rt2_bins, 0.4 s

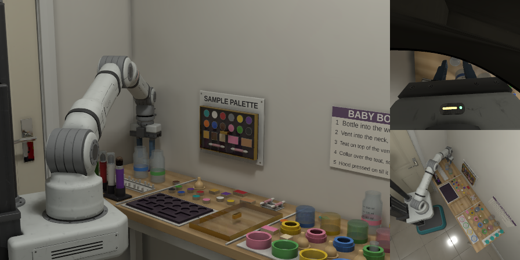R 517 555 64, 0 1 -100, 60 -80 -1, 37. Base. Camera -371 -1378 613, 48 85 -21, 87 -50 0

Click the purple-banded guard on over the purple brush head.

0 127 128 100 126 128 128 168 128 128 128
